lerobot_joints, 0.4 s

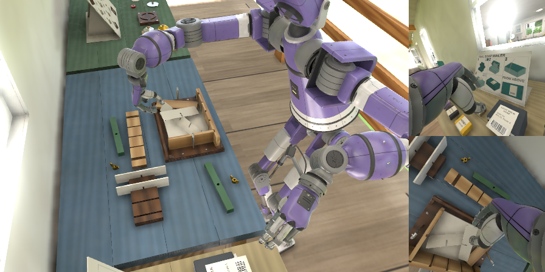R joints 108 20 -79 57 80 -107 47, 543 -134 141, -72 0 -70, 68 -24 -70, 26, tips 15 26 124, 23 67 126, 6 68 125, -10 40 66. L joints 121 108 -99 120 34 -47 89, 458 528 226, 56 -1 -83, -58 -71 -39, 40, tips 15 -19 125, 23 -74 125, 6 -74 125, -10 -40 66. Torso joints 455. Base. Camera 749 875 946, -26 -68 -69, -93 37 0
{"right_j1.pos": 108.2, "right_j2.pos": 19.8, "right_j3.pos": -79.3, "right_j4.pos": 56.7, "right_j5.pos": 80.2, "right_j6.pos": -107.4, "right_j7.pos": 46.5, "right_grip.pos": 27, "right_thumb_x.pos": 14.6, "right_thumb_y.pos": 26.4, "right_thumb_z.pos": 124.2, "right_index_x.pos": 23.4, "right_index_y.pos": 67.0, "right_index_z.pos": 125.6, "right_middle_x.pos": 6.0, "right_middle_y.pos": 67.7, "right_middle_z.pos": 125.1, "right_ring_x.pos": -10.0, "right_ring_y.pos": 40.2, "right_ring_z.pos": 65.9, "left_j1.pos": 121.4, "left_j2.pos": 107.7, "left_j3.pos": -98.6, "left_j4.pos": 120.0, "left_j5.pos": 33.8, "left_j6.pos": -46.9, "left_j7.pos": 89.4, "left_grip.pos": 41, "left_thumb_x.pos": 14.9, "left_thumb_y.pos": -19.4, "left_thumb_z.pos": 124.5, "left_index_x.pos": 23.4, "left_index_y.pos": -73.8, "left_index_z.pos": 125.2, "left_middle_x.pos": 6.4, "left_middle_y.pos": -74.1, "left_middle_z.pos": 125.4, "left_ring_x.pos": -9.6, "left_ring_y.pos": -39.8, "left_ring_z.pos": 66.1, "t1.pos": 455.1, "forward.pos": 0.0, "left.pos": 0.0, "turn_left.pos": 0.0}

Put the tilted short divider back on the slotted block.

{"right_j1.pos": 104.9, "right_j2.pos": 28.4, "right_j3.pos": -76.1, "right_j4.pos": 57.9, "right_j5.pos": 88.2, "right_j6.pos": -107.0, "right_j7.pos": 55.2, "right_grip.pos": 27, "right_thumb_x.pos": 14.8, "right_thumb_y.pos": 26.5, "right_thumb_z.pos": 124.2, "right_index_x.pos": 23.4, "right_index_y.pos": 67.0, "right_index_z.pos": 125.6, "right_middle_x.pos": 6.0, "right_middle_y.pos": 67.7, "right_middle_z.pos": 125.1, "right_ring_x.pos": -10.0, "right_ring_y.pos": 39.6, "right_ring_z.pos": 65.6, "left_j1.pos": 121.3, "left_j2.pos": 107.6, "left_j3.pos": -98.8, "left_j4.pos": 119.9, "left_j5.pos": 33.6, "left_j6.pos": -46.8, "left_j7.pos": 89.6, "left_grip.pos": 41, "left_thumb_x.pos": 14.9, "left_thumb_y.pos": -19.5, "left_thumb_z.pos": 124.5, "left_index_x.pos": 23.4, "left_index_y.pos": -73.9, "left_index_z.pos": 125.2, "left_middle_x.pos": 6.3, "left_middle_y.pos": -74.1, "left_middle_z.pos": 125.3, "left_ring_x.pos": -9.6, "left_ring_y.pos": -39.9, "left_ring_z.pos": 66.1, "t1.pos": 455.7, "forward.pos": 0.1, "left.pos": 0.1, "turn_left.pos": 0.0}
